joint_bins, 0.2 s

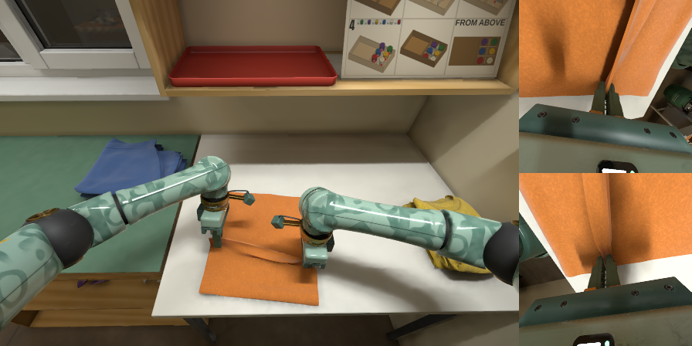R joints 62 32 -85 103 95 -102 17, 392 -122 785, -10 0 -100, 99 -8 -10, 4. L joints 63 19 -76 74 112 -118 -2, 446 113 788, -33 3 -94, -94 7 33, 4. Torso joints 323. Base. Head 0 46. Camera 152 0 1360, 70 0 -72, 0 -100 0

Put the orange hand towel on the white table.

127 129 128 130 122 130 129 49 126 133 129 141 114 136 130 44 128 128 128 128 128 128
